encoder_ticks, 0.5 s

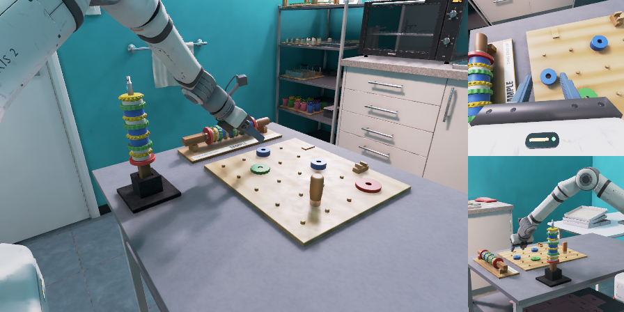R joints -33 50 83 -71 30 -78, 743 314 78, 70 -11 -71, -16 -99 0, 52. Torso joints 443. Base. Camera 227 -328 389, 51 75 -42, 81 -58 -4
1675,2617,2992,1235,2389,1156,52,443,0,0,2048

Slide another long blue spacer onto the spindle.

1691,2638,2975,1216,2367,1155,52,443,0,0,2048
